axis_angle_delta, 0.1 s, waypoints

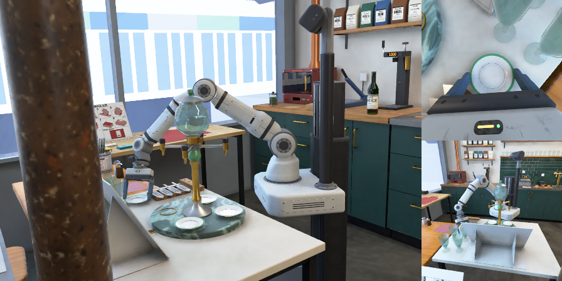R 695 17 21, 15 47 -87, 96 -28 1, 100. Base. Camera 496 1560 557, -8 -98 -20, -99 9 -5

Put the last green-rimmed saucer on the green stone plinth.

position: -0.7 0.9 3.9; rotation: -0.12 -0.02 0.99 0.7; gripper: 9.0
base: 0.0 0.0 0.0
